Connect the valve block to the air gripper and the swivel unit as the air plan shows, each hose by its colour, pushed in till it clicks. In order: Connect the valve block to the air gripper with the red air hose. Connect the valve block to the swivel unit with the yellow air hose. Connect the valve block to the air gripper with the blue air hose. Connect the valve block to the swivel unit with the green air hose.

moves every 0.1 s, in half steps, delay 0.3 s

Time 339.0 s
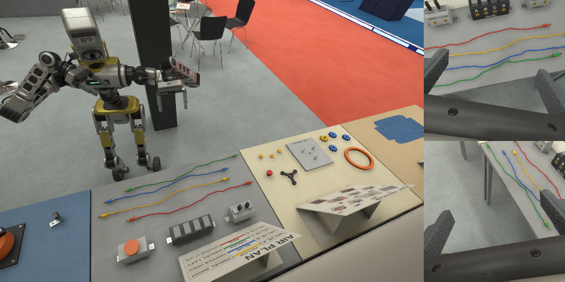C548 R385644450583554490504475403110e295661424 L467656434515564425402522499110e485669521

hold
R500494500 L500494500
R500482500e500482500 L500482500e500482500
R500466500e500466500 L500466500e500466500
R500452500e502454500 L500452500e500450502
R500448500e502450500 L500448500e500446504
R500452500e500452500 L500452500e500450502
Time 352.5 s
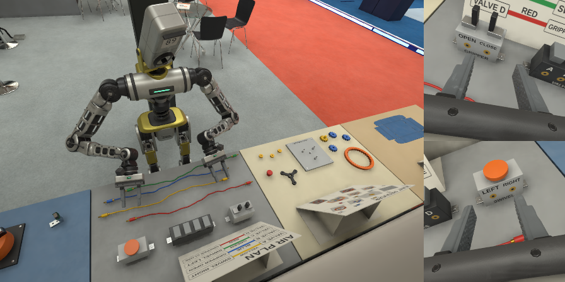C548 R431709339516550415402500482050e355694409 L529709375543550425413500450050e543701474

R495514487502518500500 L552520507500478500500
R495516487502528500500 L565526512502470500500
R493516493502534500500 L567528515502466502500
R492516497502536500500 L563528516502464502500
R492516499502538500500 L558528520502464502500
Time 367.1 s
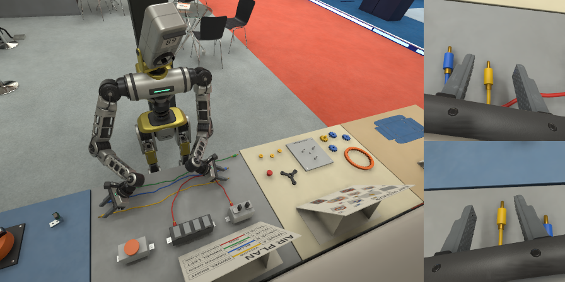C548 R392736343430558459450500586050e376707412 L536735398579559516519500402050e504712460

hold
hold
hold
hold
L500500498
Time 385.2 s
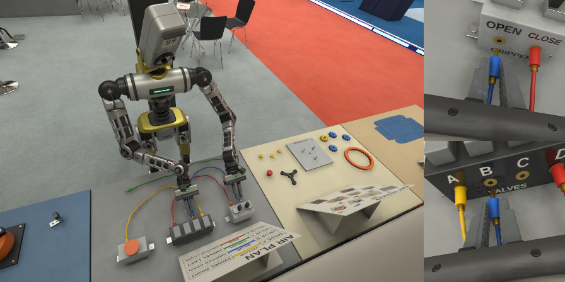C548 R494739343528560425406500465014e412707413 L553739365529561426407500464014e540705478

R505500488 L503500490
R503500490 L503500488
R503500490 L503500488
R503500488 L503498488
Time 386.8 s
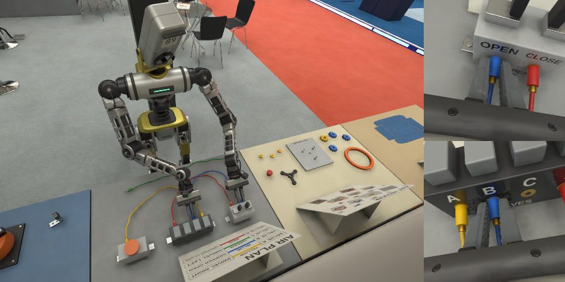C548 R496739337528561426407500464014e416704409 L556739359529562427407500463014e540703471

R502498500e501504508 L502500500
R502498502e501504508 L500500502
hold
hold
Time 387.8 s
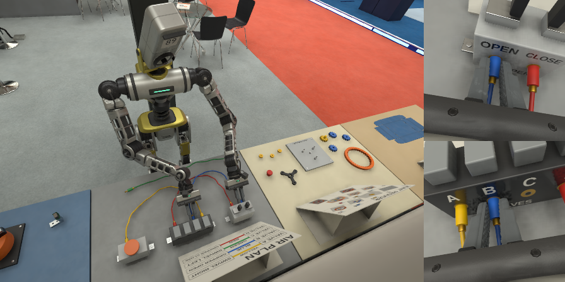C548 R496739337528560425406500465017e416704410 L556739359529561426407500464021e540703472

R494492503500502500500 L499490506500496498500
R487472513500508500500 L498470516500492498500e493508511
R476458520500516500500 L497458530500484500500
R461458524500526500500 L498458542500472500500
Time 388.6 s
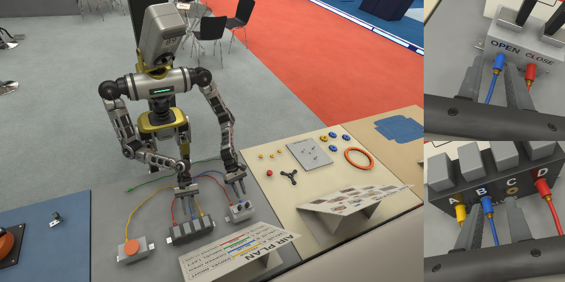C548 R488730343515560422402500481029e414707414 L555730369543561433416500446028e536707477

R406490537500536500503 L502488585500462500504e468520535
R402492539502536502500 L501492589500462500500
R400496540502536502505 L501496591500462500505
R400500540500534500500 L501500591502462500500
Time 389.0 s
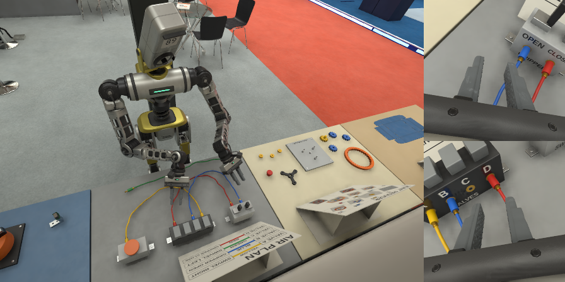C548 R470725351495560421400501507031e408712420 L555726386559561447433500426032e531711485

R400504540500534500505e461518544 L499504590502462500504
R400506540500536502500e477518566 L499506590500462500500
R402508541500536502504e490518581 L501510589500462500505
R404512541500536502500e485512571 L500512584500464500500
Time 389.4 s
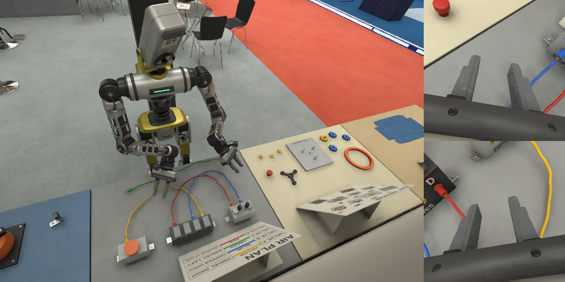C548 R446725361473561426406501535041e400716428 L555725408572561467459500409041e525713493

R410516539502536502505e479506550 L498514580502464500504
R416516536500536500500 L499516574502462500500
R428520533500536500500e480502522 L499520566500462500500e456508514
R439522530500536502500e485500511 L498522556500464500500e443512504
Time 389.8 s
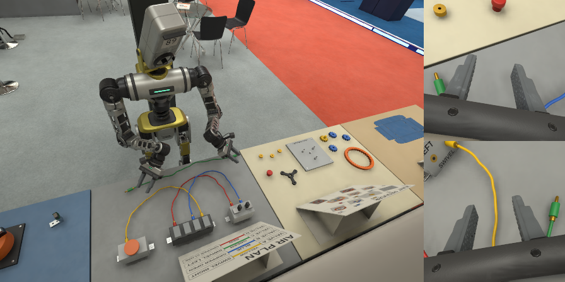C548 R428727369457561434416500555050e396718443 L555727424578561485481500402050e519714501

R453524526500534502500 L495524546502464500500e436512494
R468524519502532500500e506500503 L497524534502466500500e437512482
R481522514502528500500e511500495 L498524524500472500500e442510476
R491520509500522500500e513500493 L499520512500478500500e448506475
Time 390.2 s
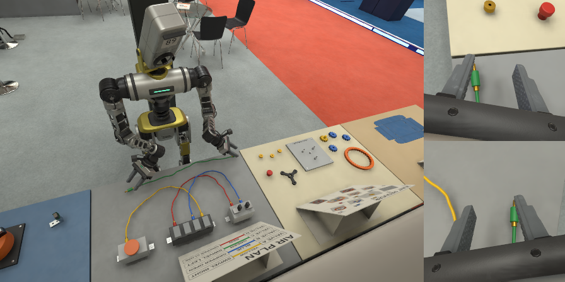C548 R415732375441561447434500575050e392718447 L555732436579561507509500400050e508716502

R497514506500514500500e512500497 L497514506500484500500e462504478
Le481502488
R500502500
hold
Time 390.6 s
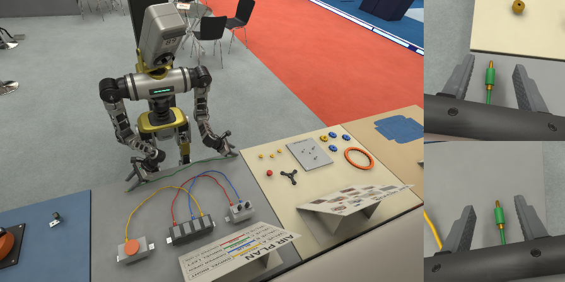C548 R412736377433561458447500585050e395718446 L554736440576562521526500404050e497718497

hold
R496514498500498500483 L502516498500498500484
R494530495500498500480 L504532498500496500480
R496538496500498500500 L504536498500496500500
R498534498 L502534498
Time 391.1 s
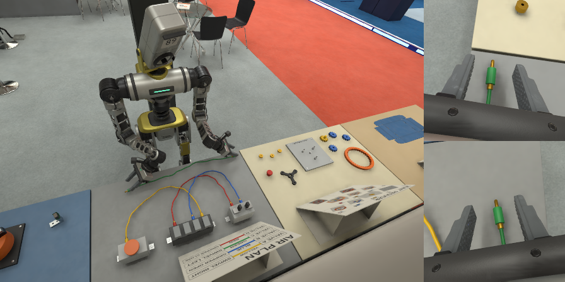C548 R412736377433561458447500585050e395718446 L554736440576561521527500404050e496718497

R498528500500498498500 L500530500
R500522500 L500524500
R500514500 L500512500
L500504500
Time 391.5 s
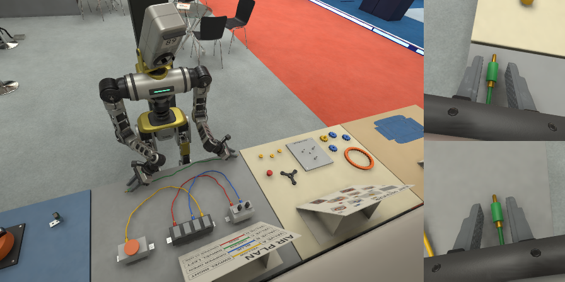C548 R411744377433561458446500584030e393718447 L555744440576561523529500404030e496718497

hold
R500500500500500500495 L500502500500500500495
hold
hold
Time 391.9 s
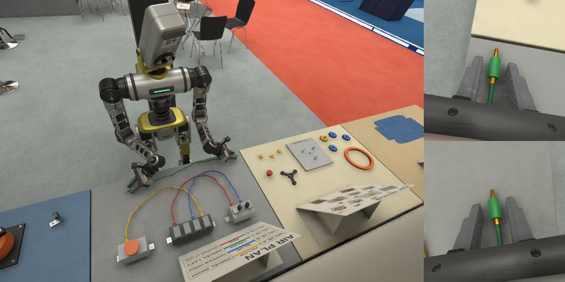C548 R411746377434562457446500584030e393718448 L555746440576561523529500404030e496718497

hold
R500500500500500500475 L500502500500500502475
hold
hold
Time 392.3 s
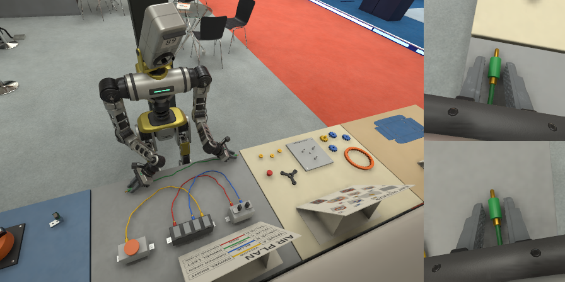C548 R411746377434562457446500584015e393718448 L555746440576561523529500404015e496718497

hold
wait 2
R502480496500494500500 L497480492500506500500
R505462490500488500500e498500504 L490460481500514500500
R508456483500480500500e494500501 L477452466500524500500
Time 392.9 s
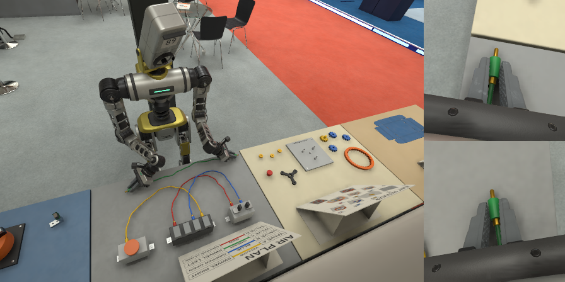C548 R411746377434562457445500584014e393718448 L555746440575562523529500404014e496718497

R511458475500474500500 L463456450500532500500
R513460467500470502500 L450460435500536500500
R516466463500468500500 L443466426500536500500
R516472459498468500500 L438472419500536500500e513502471
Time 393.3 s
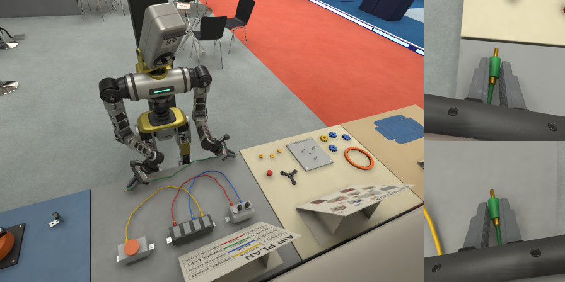C548 R413738373441562449434500575014e391718447 L550737433578562510513500401014e496718497

R518476456498468500500 L432478417500536500500e522502464
R521480454500468500500 L430482415500534500500e520500456
R519482454500468500500 L430486415500534500500e513498451
R519486454500468500500 L430490415500532502500e511496447
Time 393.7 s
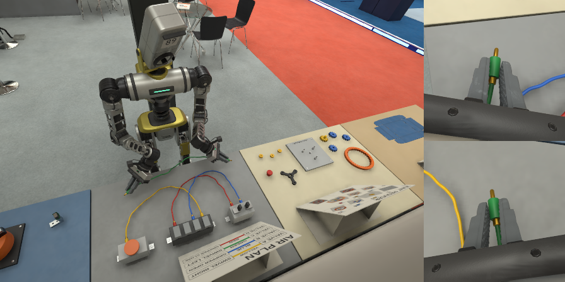C548 R417731363457561434417500555014e386718442 L534731413578561487483501402014e498718490

R521490454500468500500 L428492415498532502500e509494445
R523494452500468498500 L428494415498532502500e504492444
R523496452500468498500 L428496415500532500500e500490444
R521498452500468500500 L430498415500534500500
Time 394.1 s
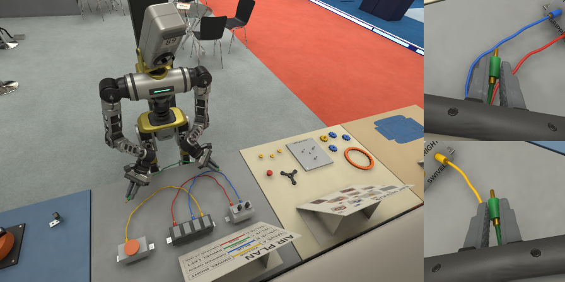C548 R421728354471561427407500537014e381716436 L521728397573561470462500407014e501718479

R521502452500468500500 L430500415500534502500
R521508454500468500500 L428504413500534502500
R523510454500468500500 L428508413500536500500
R523512454500468500500 L432512413500536502500
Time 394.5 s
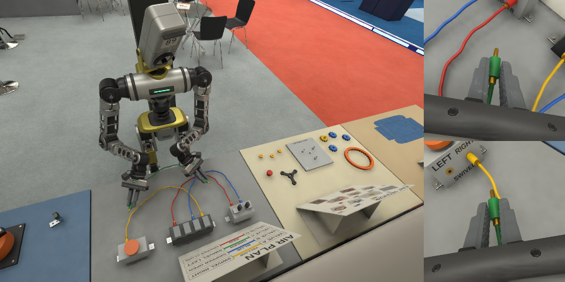C548 R426728344489562422401500513014e376714429 L506728378564562454441500419014e499715467

R522514456500468500500 L438514416500538502500e511476449
R522520460500468498500 L446518420500538502500e519476452
R520524462500468498500 L455524427500536502500
R517524466500470500500 L466526438500536502500
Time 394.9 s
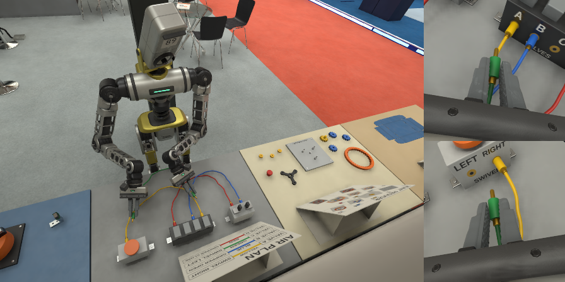C548 R430731334508562422401499490014e371710422 L491730359549562439422501438014e498710455

R517524470500474500500 L477526447498532502500
R515524473500484500500 L490528457500522502500
R511524475500492500500e515498487 L499528466500512500500
R506516484 L502516480500506500500
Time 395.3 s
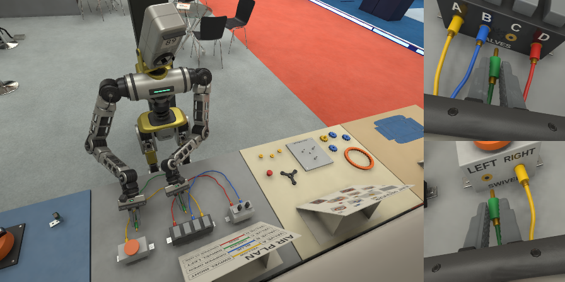C548 R435736325526562426406500467014e368705416 L483736344531562427408500461014e500706448

L501506494
hold
hold
hold
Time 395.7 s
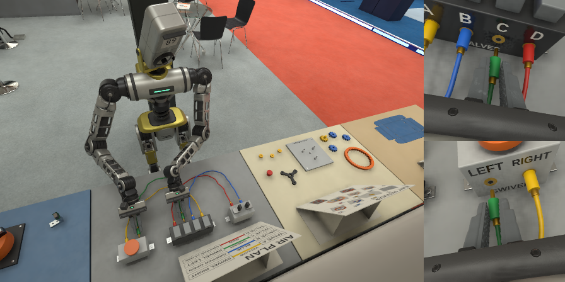C548 R436739323528562426406500465014e370705414 L483739341528562427406500465014e501704445

hold
R502500498 L502500498
R503500494 L503498492
R505500490 L503498488
R505500488 L503498488
R503500488 L503500490
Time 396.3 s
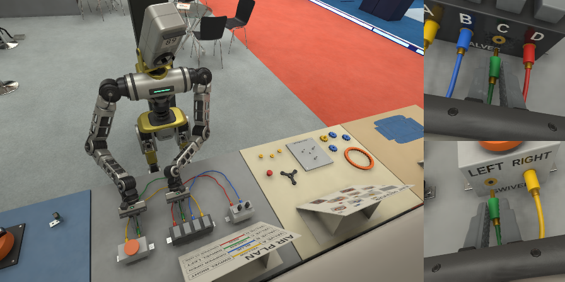C548 R436739322528562426406500465014e370705414 L484739340528562426406500465014e501704445

R503500490 L503500490
R503500490 L503500490
R505500490 L503500488
R505500488 L505500488
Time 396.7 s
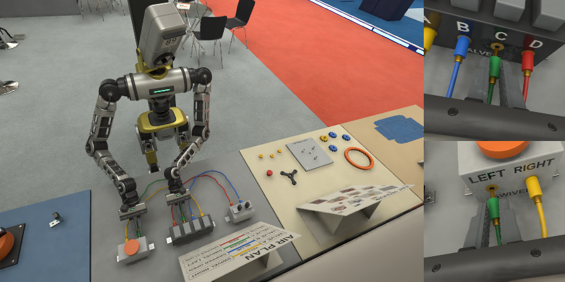C548 R437739319528562426406500465014e372705412 L484739337528562427406500465014e500702443

R505500488 L505498488
R505500486 L505498486
R505500486 L506498484
R505500486 L505498486
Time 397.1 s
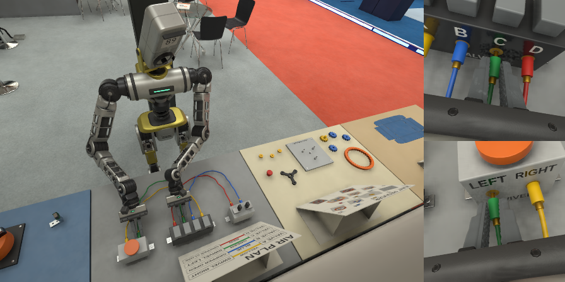C548 R438739318527562426406500465014e373704410 L485739336527562427406500465014e500701441

R508500483 L508498483
R508500481 L508498481
R508500483 L508498483
R500502498500500500500 L500502498500500500500
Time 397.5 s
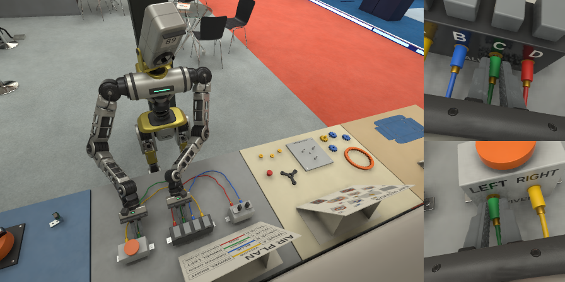C548 R438739317527562427406500465014e374704409 L485739334528563427406500465014e499700440

hold
hold
hold
hold
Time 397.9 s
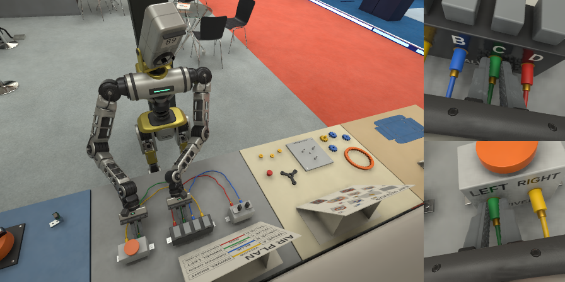C548 R439739316527563427406500465014e374704409 L486739334528563427406500465014e499700440

hold
R502502496 L502504496
hold
R502502498 L502504498
R502502500 L500504500
hold
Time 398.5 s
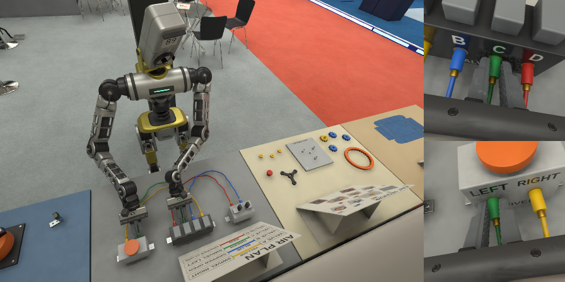C548 R439739316527563427406500465014e374704408 L486739334528563427406500465014e499700439

hold
R502502500500500500514 L500504500502500500515
hold
hold
hold
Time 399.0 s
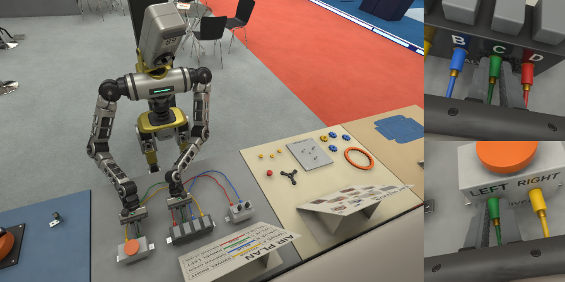C548 R439739316527562427406499465014e374704409 L486739334528562427406500465014e499700440

R498490504 L499488506
R495472510 L496466516498500500500
R492458519498500498500 L499446530494500499500
R491448527494500497500 L504436543494500497500
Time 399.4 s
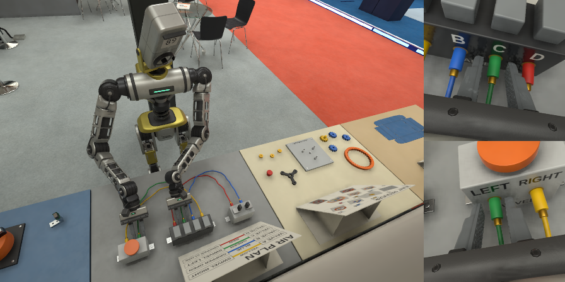C548 R439739316527562427406499465028e374704409 L486739334528563428406501465029e500700440

R489444535494500497511 L515436554494500497510
R488444541494500497500e468498521 L526442563494500497500
R487448547494498499528e469500525 L539452570494498497517
R487452549494500499500 L547460571496498498500
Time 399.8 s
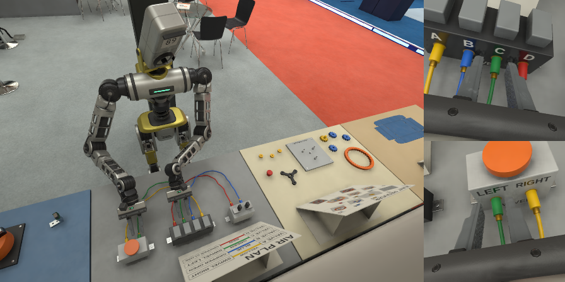C548 R437730321528560425406500465028e368703411 L486727341528560425406500465031e505705446

R487458549496500498535 L548468565496500498517
R490466545496500498500 L546474559
R492474539498500500507 L543480552500498498507
R493480533 L536484542500498500500e527506537
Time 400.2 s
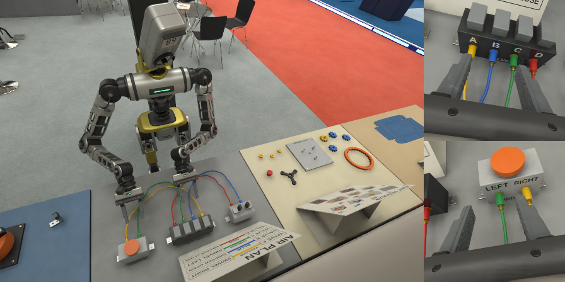C548 R434717333529556423406500465073e361702416 L495717358529556423406500465074e516709458

R494486523 L526490527
L511496511
L504500502
hold
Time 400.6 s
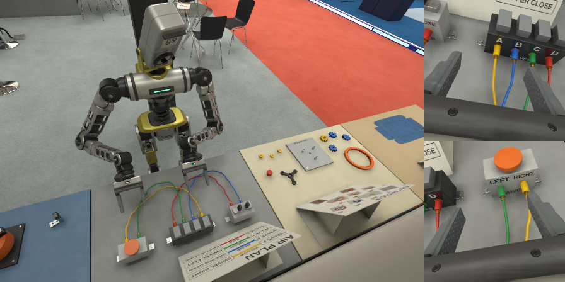C548 R432713340529556422406500465080e357701419 L503713366529556423407500464081e522710466

hold
hold
hold
hold
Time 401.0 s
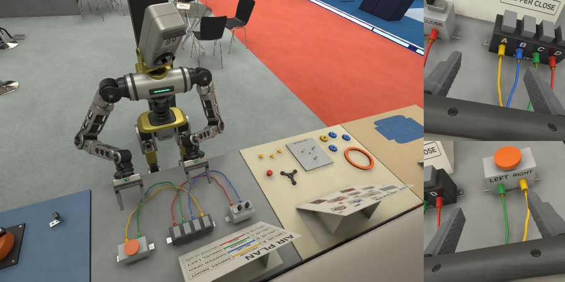C548 R432713340529556422406500465080e357701419 L503713367530556423407500464081e522710466

hold
hold
hold
hold
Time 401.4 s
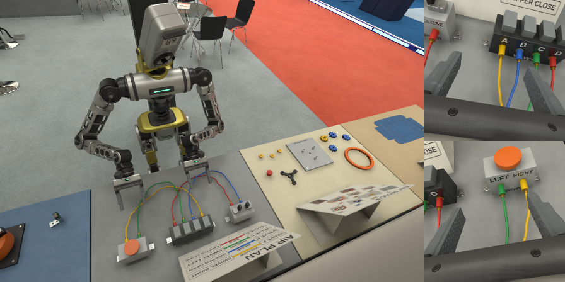C548 R432713340529556422406500465080e357701419 L503713367530556423407500464081e522710466

hold
hold
hold
hold
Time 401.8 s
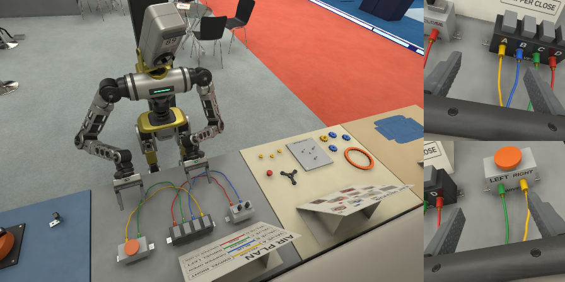C548 R432713340529556422406500465080e357701419 L503713367530556423407500464081e522710466

done
